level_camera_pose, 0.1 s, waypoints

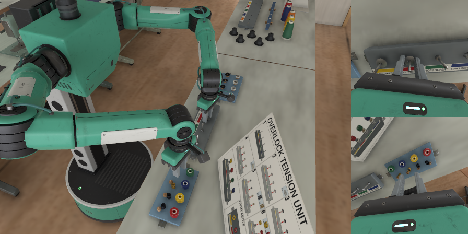R 0 687 466, 0 100 -1, -58 -1 -81, 27. L 123 802 813, 0 100 0, -59 0 -81, 25. Base. Camera 848, -1 70 71, 100 2 0
R500672367500600499442499419027 L531701453500600500441500419025 B500500500

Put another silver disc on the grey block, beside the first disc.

L531701453499600500442499419037
